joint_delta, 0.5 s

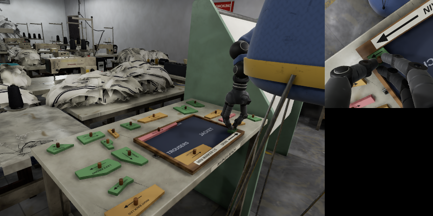R joints 76 75 -124 133 -54 -34 88, 346 -411 45, 0 0 -100, 63 78 0, 1, tips 0 -13 176, 15 14 178, -15 7 177. Torso joints 902. Base. Camera 47 505 427, 59 -73 -33, -76 -64 5

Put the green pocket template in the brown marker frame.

R466507535498496497492499t500502499i500495498m500500500 B500500500
